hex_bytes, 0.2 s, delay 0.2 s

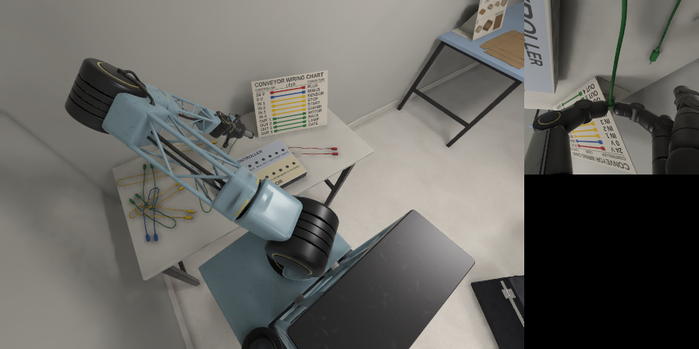R -94 854 813, 30 74 60, -84 -9 54, 7, tips 0 -18 157, 30 109 169, 0 12 160, -30 101 174. Base. Head -37 58. Camera 970, 0 85 53, 100 0 0

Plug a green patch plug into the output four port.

80675C7F487E95A88FFFF8008008008007E880C8007F97F38007F4809800800800800800
